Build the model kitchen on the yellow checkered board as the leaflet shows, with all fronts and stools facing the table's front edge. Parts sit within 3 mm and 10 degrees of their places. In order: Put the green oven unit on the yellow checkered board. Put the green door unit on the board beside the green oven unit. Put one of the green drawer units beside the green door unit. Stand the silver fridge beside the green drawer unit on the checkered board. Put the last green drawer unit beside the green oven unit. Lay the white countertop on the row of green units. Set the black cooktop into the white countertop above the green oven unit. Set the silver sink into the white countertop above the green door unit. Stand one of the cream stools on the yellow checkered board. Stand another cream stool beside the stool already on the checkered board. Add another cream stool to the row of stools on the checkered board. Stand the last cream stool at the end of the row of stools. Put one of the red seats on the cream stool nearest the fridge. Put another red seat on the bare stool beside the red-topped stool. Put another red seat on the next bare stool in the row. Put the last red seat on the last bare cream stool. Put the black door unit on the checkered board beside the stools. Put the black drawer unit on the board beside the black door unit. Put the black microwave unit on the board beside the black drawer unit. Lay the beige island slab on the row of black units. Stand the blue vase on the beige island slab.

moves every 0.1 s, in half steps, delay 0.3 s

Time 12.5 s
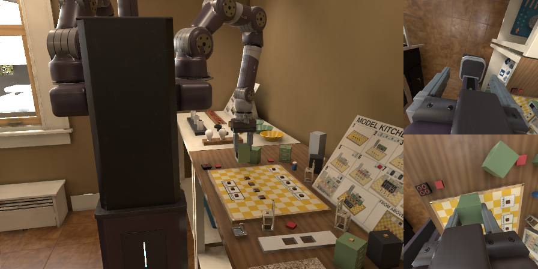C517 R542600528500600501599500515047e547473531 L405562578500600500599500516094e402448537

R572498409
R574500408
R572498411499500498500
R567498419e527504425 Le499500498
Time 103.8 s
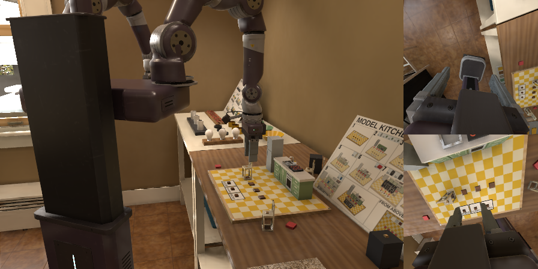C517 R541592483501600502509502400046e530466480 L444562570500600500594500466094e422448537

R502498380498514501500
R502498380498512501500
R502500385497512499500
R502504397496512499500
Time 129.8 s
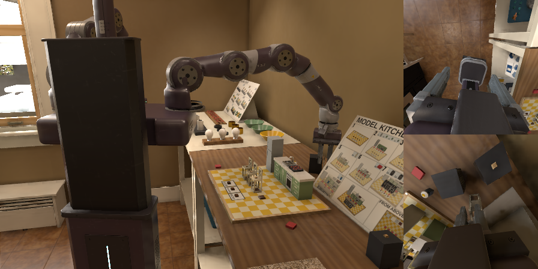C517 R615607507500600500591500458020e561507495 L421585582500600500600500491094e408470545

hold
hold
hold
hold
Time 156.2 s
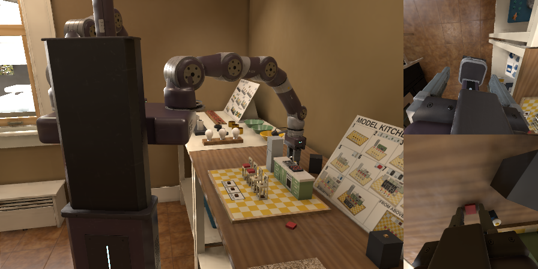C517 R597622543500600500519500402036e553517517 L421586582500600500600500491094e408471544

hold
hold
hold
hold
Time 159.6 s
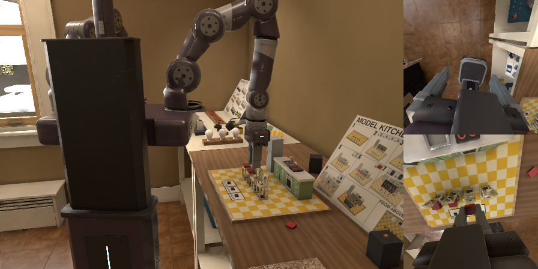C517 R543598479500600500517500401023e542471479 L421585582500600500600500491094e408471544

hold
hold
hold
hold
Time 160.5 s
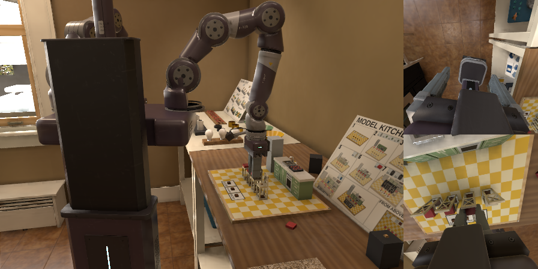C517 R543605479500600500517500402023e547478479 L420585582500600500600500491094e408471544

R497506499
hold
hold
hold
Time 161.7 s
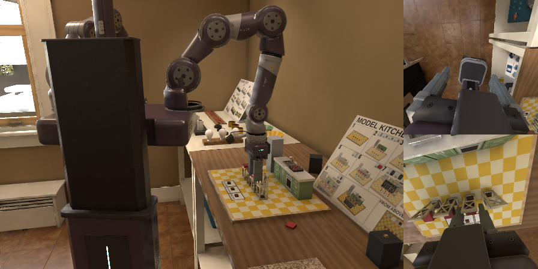C517 R544608479501600500517500401036e548481479 L421585582500600500600500491094e408471544

R497454499
R497442499
R499444496
R501454491501496502500
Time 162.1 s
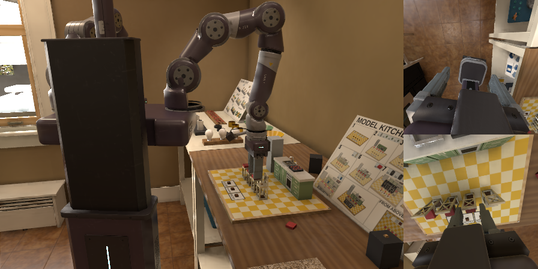C517 R544604479501600500517500401040e547478479 L421585582500600500600500491094e408471544

R510472473501490502500
R515490452500484500500
R523498428500474500500
R531498413500468500500e512502426 Le499500498
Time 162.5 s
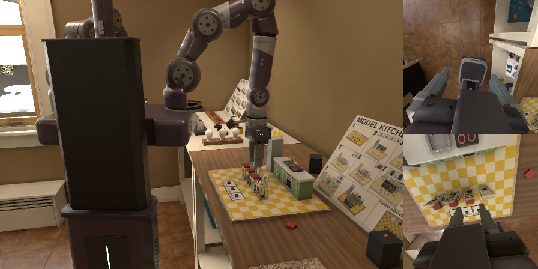C517 R544593478501600500519500402040e540467478 L420586582500600500600500491094e408471544

R530502415500470500500
R528506429500474500500
R528506435497476499500
R529514431500476500500
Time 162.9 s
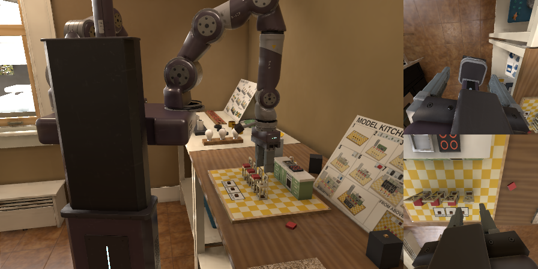C517 R548593462501600500537500407040e540466466 L421585582500600500600500491094e408471544

R531534419501472504500
R535552411504468505500
R533562414498470507500
R523566422490474508500
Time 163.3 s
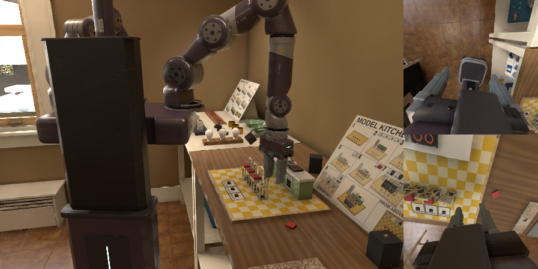C517 R553597448500600499553500415040e543470454 L420586582500600500600500491094e408471544

R515562440484480508500
R511550458485486505500
R509532478489492504500
R503518490492496503500
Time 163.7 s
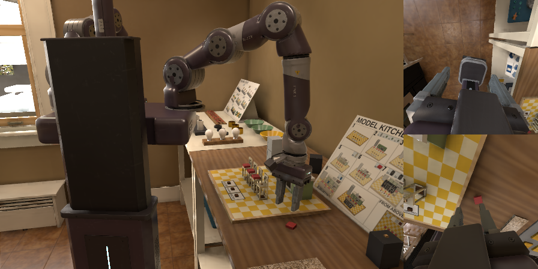C517 R558611431493600497569502428040e547484442 L421585582500600501600500491094e408471544

R501508497
hold
R500498500498500501500
hold
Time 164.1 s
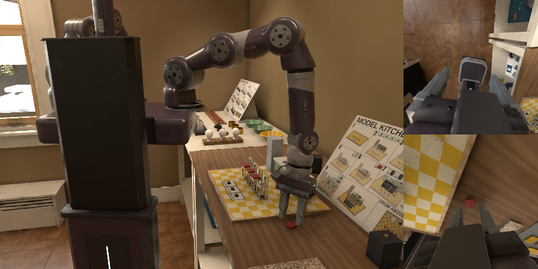C517 R560617427490599490573500431040e550492441 L421585582500600500600500491094e408471544

hold
hold
hold
hold
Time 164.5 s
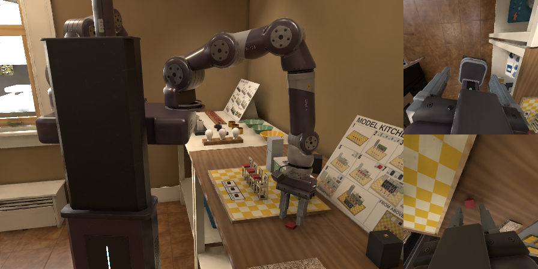C517 R560617427490599489573499431040e550493441 L421585582500600500600500491094e408471544

R496500501
hold
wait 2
R496506501
R494514500
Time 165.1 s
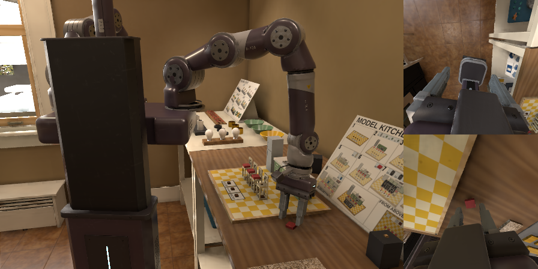C517 R560617427490599489573499431040e550493441 L421585582500600500600500491094e408471544

R494520500
R497518499
R498512501
R498506501
R498502501
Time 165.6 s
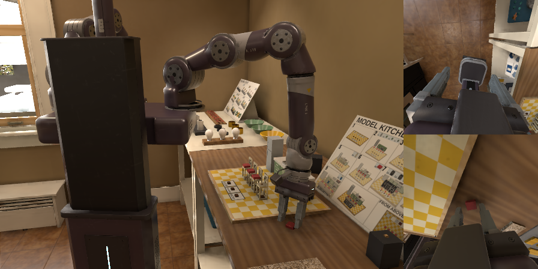C517 R559620427490599489573500431040e551496441 L420585582500600500600500491094e408471544

hold
hold
R498500501500500500471
hold
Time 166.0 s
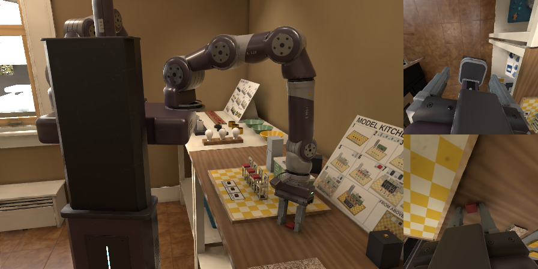C517 R559622427490599489573499431040e551498441 L420585582500600500600500491094e408471544

hold
R497498499
hold
hold
R498498501
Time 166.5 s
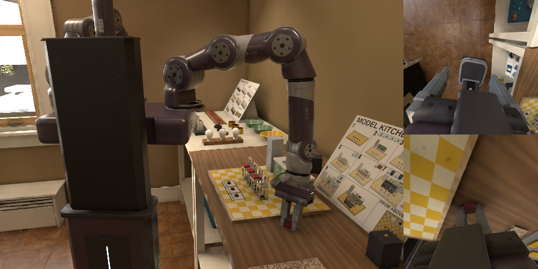C517 R559622427490599489573500431023e551498441 L421585582500600500600500491094e408471544

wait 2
R497486503
R494472508501504497500
R489448523503512497500
R480430541506520494500
R473418567512530487500
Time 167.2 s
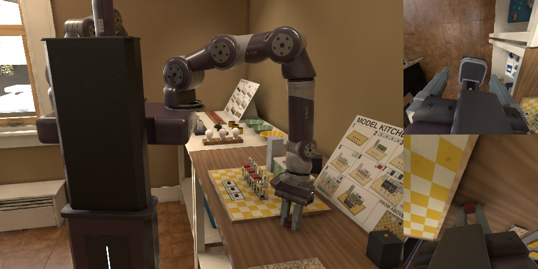C517 R559622427490599489573499431023e551497441 L421585582500600500600500491094e408471544

R465416589517540481500
R459422595511544488500
R451434596504546501500
R449458590496544514500
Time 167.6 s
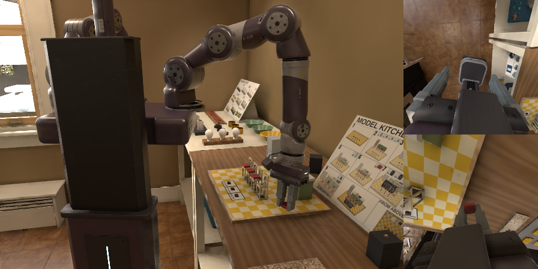C517 R557608436495600494562498422023e547482445 L421585582500600501600500491094e408471544

R451478579493538522500e491484577 Le501500502
R462492560497530520500e502496554
R471500544498522513500
R483512523501512508500
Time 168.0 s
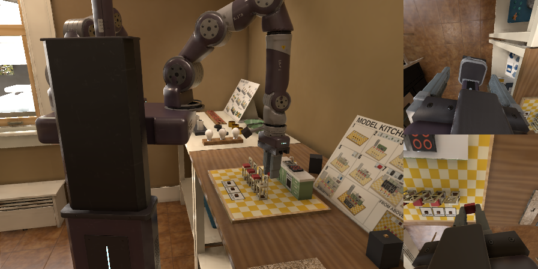C517 R550593455497600498534499406023e541467460 L420585582500600501600500491094e408471544

R491526510501506504500
R495540504
R496548501
R497540499
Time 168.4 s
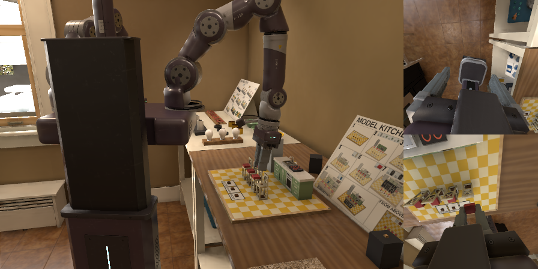C517 R544593465485599497518499402023e542468469 L421585582500600500600500491094e408471544

R499526498
R497510499
R497502499
hold
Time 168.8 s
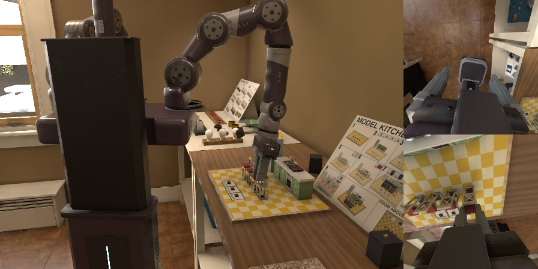C517 R544603466485599497517500401023e547477468 L421585582500600500600500491094e408471544

hold
hold
hold
hold
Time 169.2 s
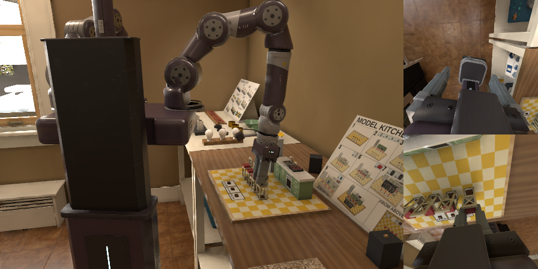C517 R544604466485599497517500401023e547478468 L421585582500600500600500491094e408471544

R499498498
hold
R499498498
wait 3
R497498499
hold
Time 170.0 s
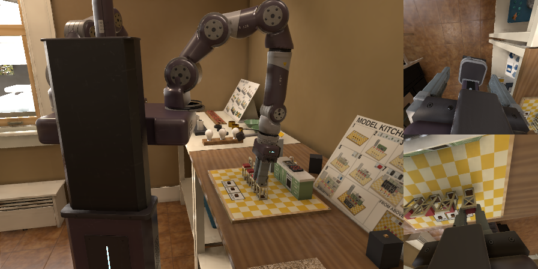C517 R544604466485599497517500401023e547478468 L421585582500600500600500491094e408471544

hold
R499502498
R502504499499500498500
R502506499
R500506500
R499506498
R497506499
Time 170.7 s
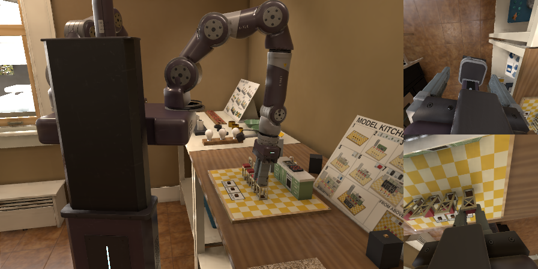C517 R545605466486599497517499401023e547479468 L421585582500600500600500491094e408471544

R497504499
hold
hold
R497498499500500500513
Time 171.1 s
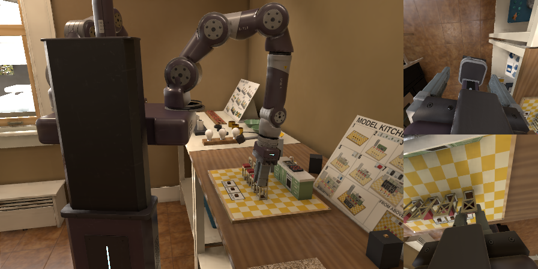C517 R545607466486599497517499401023e547480468 L421585582500600500600500491094e408471544

hold
hold
hold
hold
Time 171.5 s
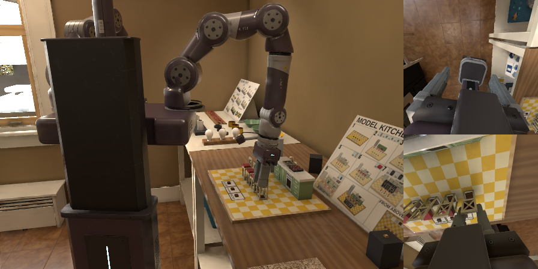C517 R545607466486599497517499401036e547481468 L421585582500600500600500491094e408471544

hold
R497484499
R497466499
R497440499
R501420502500500500528
R510418516
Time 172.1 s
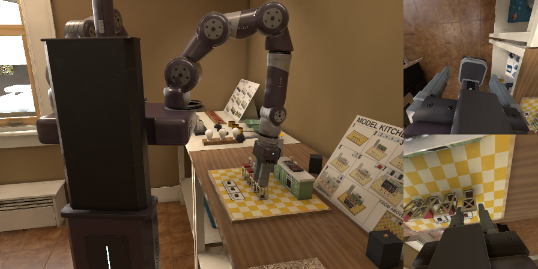C517 R545605466486599497517499401036e547480468 L421585582500600500600500491094e408471544

R524432532502502499500
R545458554502504495500
R565482575503506490500
R579496587504506486500
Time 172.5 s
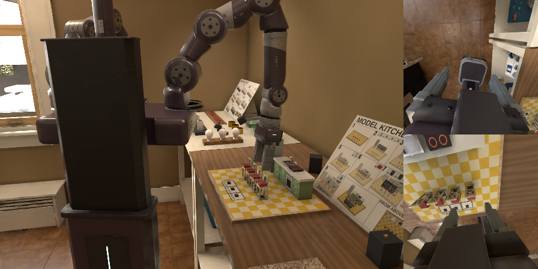C517 R547589468486599497517499401064e541466470 L420585582500600500600500491094e408471544

R588500588503506484500
R594504586503506484500
R597510582504506488500
R601518577504506492500
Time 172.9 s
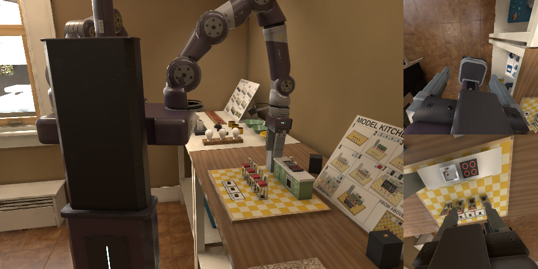C517 R561586483494600498513499401064e540463481 L421585582500600500600500491094e408471544

R604524572502506495500
R609530568504506492500
R613532562504506486500
R619532556504506469500
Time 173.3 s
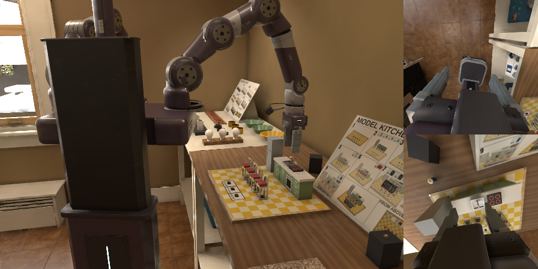C517 R583589500500600499508499400064e546470491 L420585582500600500600500491094e408471544

R624528550503506454500
R629520546504506446500
R624514539504506446500
R606512530504504456500
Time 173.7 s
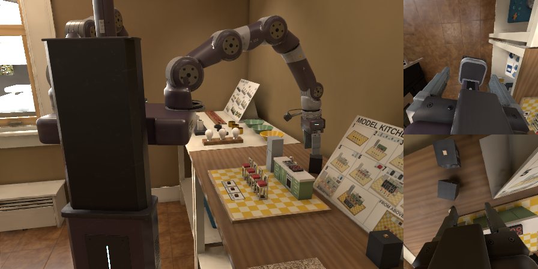C517 R607596512514599500504499400064e553485498 L421585582500600500600500491094e408470544

R585510523503502471500
R560504513501502485500
R536500506501502491500
R516500503
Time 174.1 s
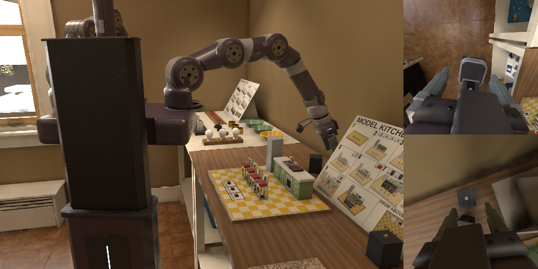C517 R631599519544590500500500400064e557498502 L421586582500600500600500491094e408470544

hold
hold
hold
hold
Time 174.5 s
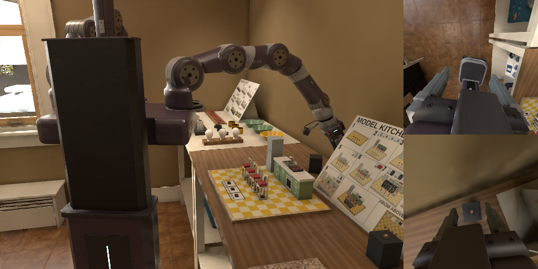C517 R638600520548588500499500400064e558506503 L421585582500600500600500491094e408470544

R499506498500504500500
R499516498500506500500
R499524498
R497528499499502498500
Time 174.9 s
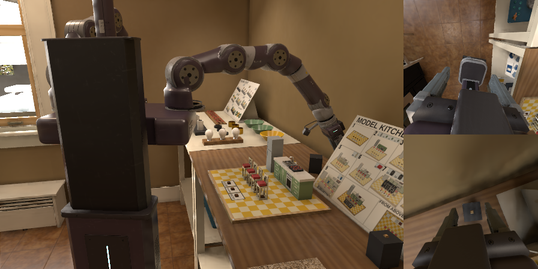C517 R638600520549587499498500400064e558506503 L421585582500600500600500491094e408470544

R497526499
R497520497
R497512497
R497506499
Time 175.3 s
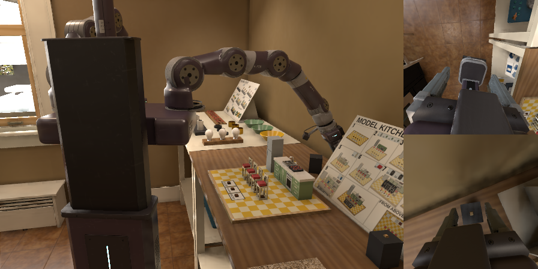C517 R638606520549587498495500400064e558512504 L421585582500600500600500491094e408470544

hold
hold
R497498497500500500471
hold
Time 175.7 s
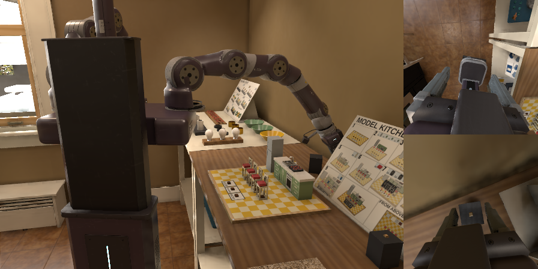C517 R639609520549587498495500400064e558515504 L421585582500600500600500491094e408470544

hold
R497496499
hold
hold
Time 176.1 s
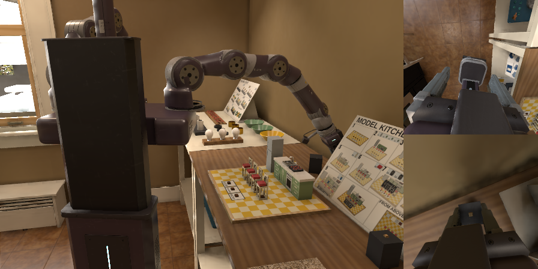C517 R638609520549587498495500400047e558515504 L421586582500600500600500491094e408470544

hold
hold
R497494497
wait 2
R497496499
hold
R497494499
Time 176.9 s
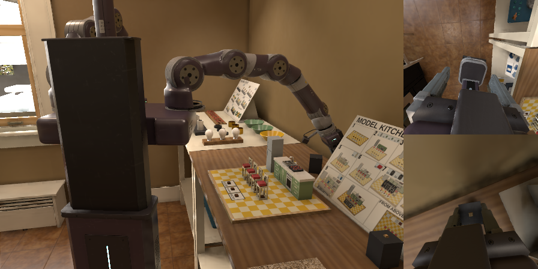C517 R638609520549587498495500400047e558515504 L421585582500600500600500491094e408470544

R497482499
R496464499
R491438503500502500500
R482416509501506502500
R462404524502512506500
R438406541501518510500
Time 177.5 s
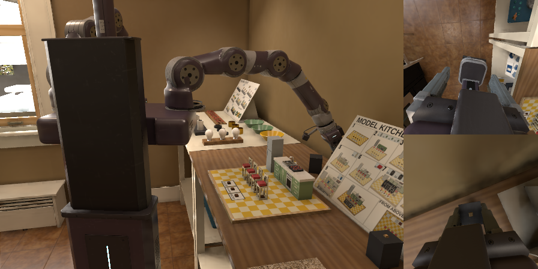C517 R638604520549587498495500400047e558512504 L421586582500600500600500491094e408470544

R412430557501526521500
R394456565505532532500
R382480567510534539500
R376494563513534542500
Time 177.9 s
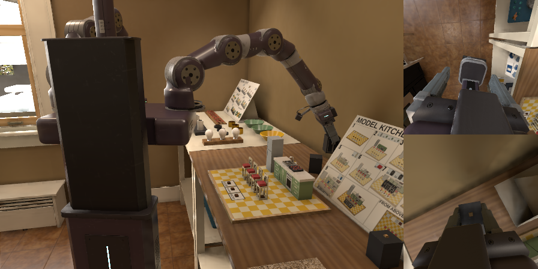C517 R629586527545589494485501401047e553494507 L420585582500600500600500491094e408470544

R371500554515534541500
R367498545517534536500
R365498531513534525500
R366498517508534516500
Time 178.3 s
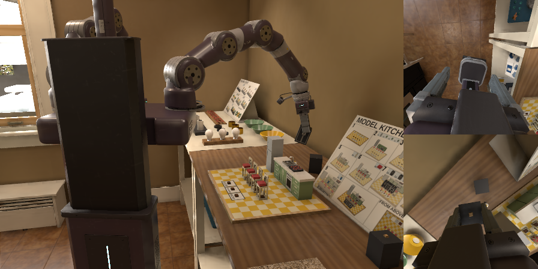C517 R605582542518598493461501408047e546486515 L421586582500600500600500491094e408470544

R368498498503534509500
R371498478501534504500e451442505 Le500502500
R377496457500536500500
R383496439496536499500
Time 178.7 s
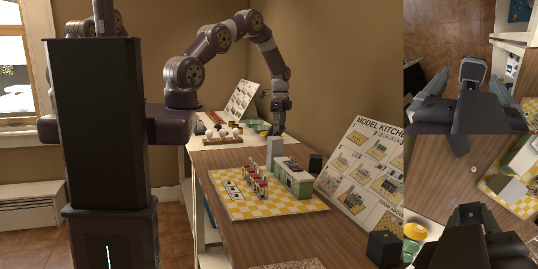C517 R578583548502600500440501420047e538478518 L420586582500600500600500491094e408470544

R394498423487534494500
R404498409478534486500
R413498397470534481500
R420498388463534479500
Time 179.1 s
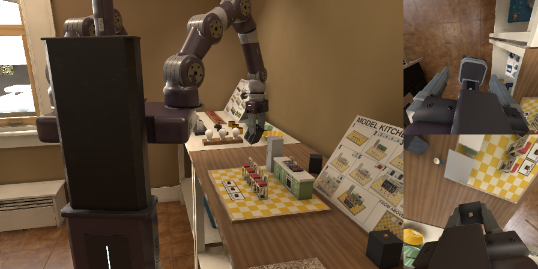C517 R553583539503600498422502438047e527465517 L420586582500600500600500491094e408471544

R429508383462534482500
R438522384463534485500e470536504 Le501500502
R450540399471528489500
R460556417481524494500
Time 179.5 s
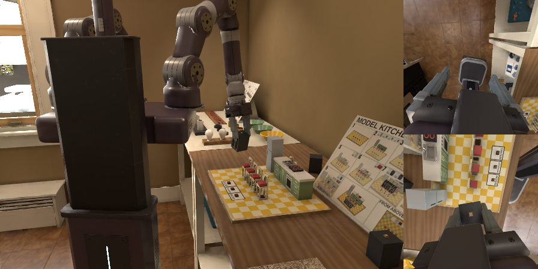C517 R535583518513596475409501458047e516461517 L420586582500600500600500491094e408471544

R467560431489518498500
R473560446495514498500
R481550464497510499500
R490534482e488538479 Le501500502
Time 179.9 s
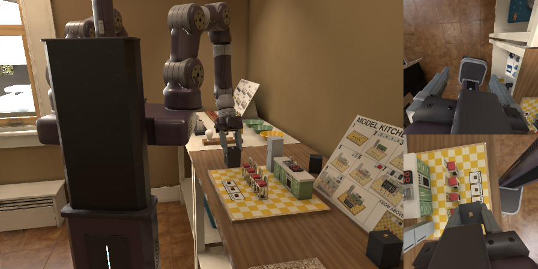C517 R526593499511588455403501477047e510472515 L420585582500600500600500491094e408470544

R496518495
hold
hold
hold
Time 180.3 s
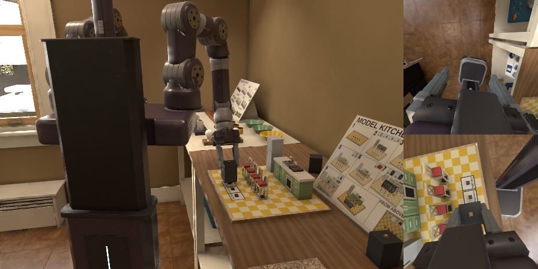C517 R523603493509587452401501483047e507485508 L420585582500600500600500491094e408470544

hold
hold
hold
hold
hold
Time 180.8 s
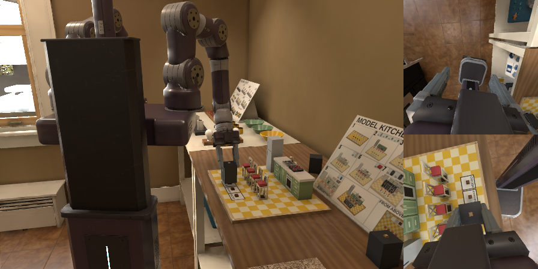C517 R522603493509587452402501483047e507486508 L420586582500600500600500491094e408470544

R499500498
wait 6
R498502501502500499500
R499506503
R499506503
R498506501
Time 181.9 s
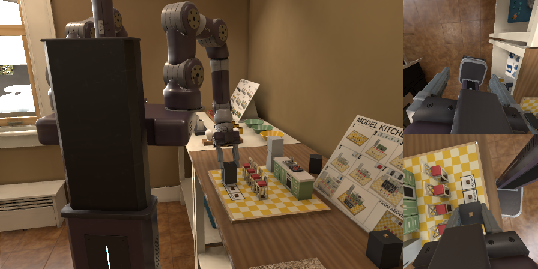C517 R523603493509587452402501483047e507486508 L420586582500600500600500491094e408470544

R499506498502500499500
R499506498
R499506498
R497506499
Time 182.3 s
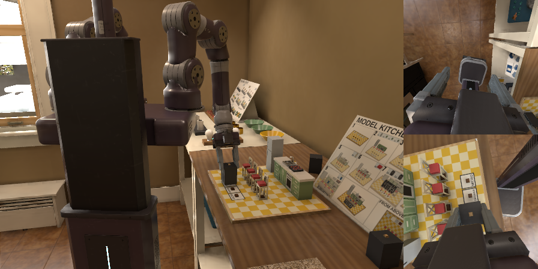C517 R523605494509588453402501483047e507487509 L420586582500600500600500491094e408470544

hold
hold
hold
R499500498501500502513
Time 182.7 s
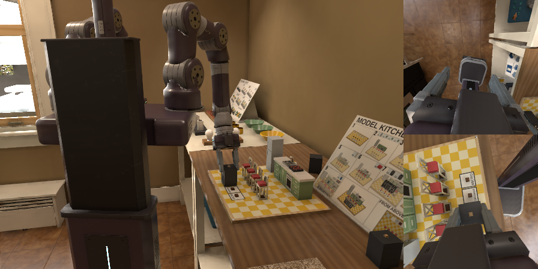C517 R523607494509588453402501483047e507489509 L420585582500600500600500491094e408470544

R499498498
hold
hold
hold
